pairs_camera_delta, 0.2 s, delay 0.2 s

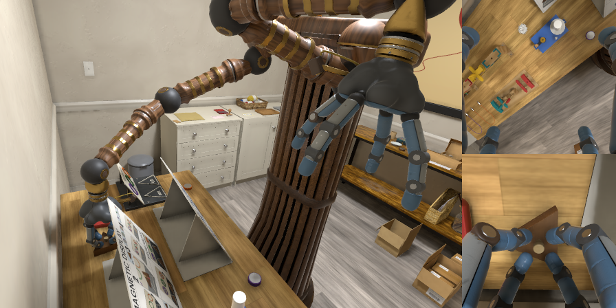R -464 308 939, -10 90 43, -22 41 -89, 33, tips 0 -26 179, 27 0 179, 0 27 179, -27 0 179. L 201 20 450, -28 91 31, -56 -41 72, 195, tips 0 110 179, 110 0 179, 0 -110 179, -110 0 179. Base. Camera 772, 10 -90 -43

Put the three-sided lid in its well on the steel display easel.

R: position x=+0 y=-1 z=+0 grip=-6 thumb thumb_x=+0 thumb_y=+4 thumb_z=+0 index index_x=-4 index_y=+0 index_z=+0 middle middle_x=+0 middle_y=-5 middle_z=+0 ring ring_x=+5 ring_y=+0 ring_z=+0 | L: position x=+1 y=+0 z=+0 rotation rx=-0.1 ry=+0.0 rz=+0.0 | base forward=+0 left=+0 turn_left=+0.0
